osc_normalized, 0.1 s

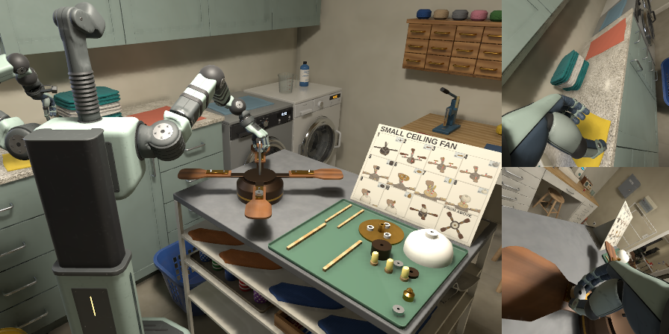R 467 -500 119, 0 0 -100, -43 -90 0, 20, tips 14 22 104, 18 55 106, 4 54 105, -10 48 102. L 425 330 283, 0 0 -100, -99 -17 0, 48, tips 13 -9 104, 17 -70 106, 4 -70 105, -10 -71 103. Base. Camera -998 -497 712, 91 2 -42, 2 -100 -1

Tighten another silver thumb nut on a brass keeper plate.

[0.003, -0.006, -0.001, 0.000, 0.000, 0.000, 0.88, 0.000, 0.000, 0.000, 0.000, 0.000, 0.000, 0.000, 0.000, 0.000, 0.000, 0.000, 0.000, 0.000, 0.000, 0.000, 0.000, 0.000, 0.000, -0.20, 0.000, 0.000, 0.000, 0.000, 0.000, 0.000, 0.000, 0.000, 0.000, 0.000, 0.000, 0.000, 0.000, 0.000, 0.000]
